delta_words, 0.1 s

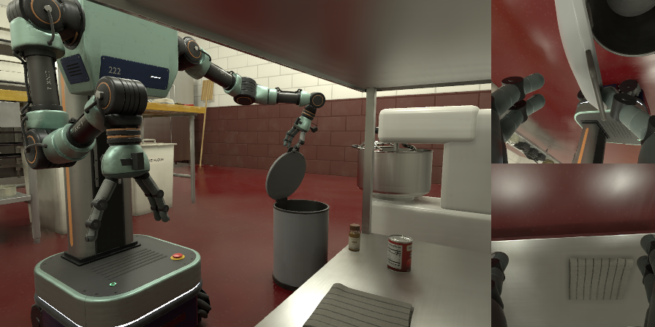R -219 171 583, 4 100 -3, 59 0 81, 126, tips 0 -75 146, 12 74 147, -12 74 147. L 207 71 1444, -45 89 13, 31 29 -91, 56, tips 0 37 146, 12 -36 146, -12 -36 146. Camera 676, 0 10 99, 100 0 0

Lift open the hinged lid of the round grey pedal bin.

R right 0 L left 24 up 7 away 31 tipnear 8 ccw 1 tipleft 2 close 1t500499500i500500500m500500500
